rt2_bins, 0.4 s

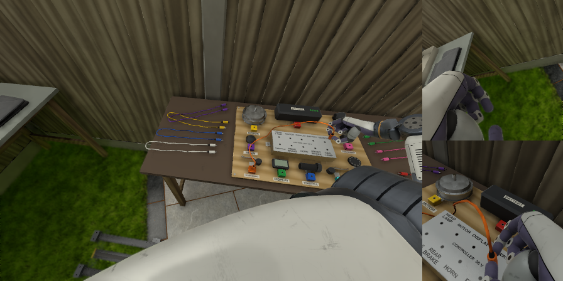R 295 -620 942, 13 45 -89, 98 -22 3, 2, tips 18 35 106, 18 58 108, 6 46 62, -10 43 56, -22 41 51. L 390 469 1136, 0 0 -100, -100 1 0, 10, tips 17 -29 107, 18 -65 108, 6 -43 74, -10 -40 66, -21 -40 59. Base. Head -22 55. Camera 117 -27 1474, 53 -22 -82, -38 -93 0

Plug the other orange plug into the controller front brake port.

0 129 118 97 171 125 121 255 128 130 128 128 127 128 128 128 129 128 128 128 128 129 128 128 128 128 128 128 128 228 128 128 128 128 128 128 128 128 128 128 128 128 128 128 128 128 128 128 128 128
